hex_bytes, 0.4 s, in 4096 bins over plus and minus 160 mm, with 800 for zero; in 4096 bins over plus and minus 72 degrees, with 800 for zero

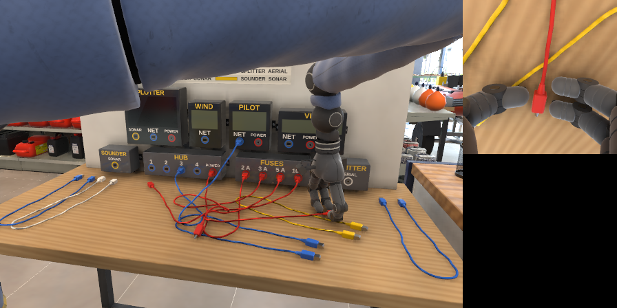R 258 407 821, 9 100 1, -17 0 99, 24, tips 0 -24 159, 15 22 160, -15 22 160. Base. Camera 413, 0 28 96, 100 0 0

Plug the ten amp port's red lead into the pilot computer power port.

7FA801807800800800F2680083C8018007AF8018007AE801800800800
